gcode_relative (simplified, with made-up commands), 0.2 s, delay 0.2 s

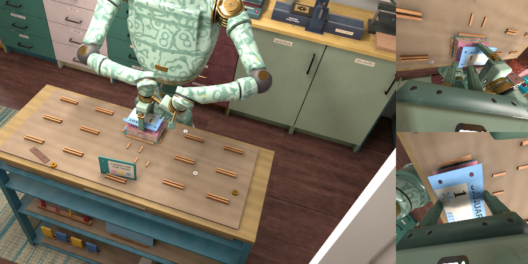R 334 11 83, 0 -1 -100, 100 1 0, 94. L 376 113 169, -26 -42 -87, 0 -90 43, 24. Base. Camera 1346 463 1166, -68 -15 -72, -31 95 10

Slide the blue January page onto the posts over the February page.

T1 G91 G1 X0.1 Y0.3 Z-4.7 A0.0 B0.0 C0.0 S93.7
